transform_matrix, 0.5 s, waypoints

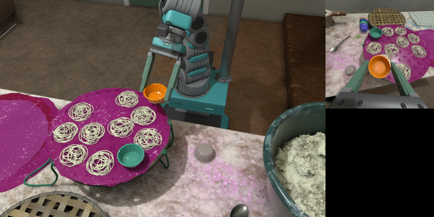R 592 -27 184, 64 -15 -75, -23 -97 0, 63. Camera 1105 136 703, -65 -18 -74, -25 97 -2
matrix: 0.733 -0.233 0.639 0.592 -0.178 -0.972 -0.150 -0.027 0.656 -0.003 -0.755 0.184; gripper: 0.063

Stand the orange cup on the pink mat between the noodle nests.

matrix: 0.735 -0.223 0.641 0.635 -0.168 -0.975 -0.147 -0.139 0.657 0.000 -0.754 0.189; gripper: 0.061
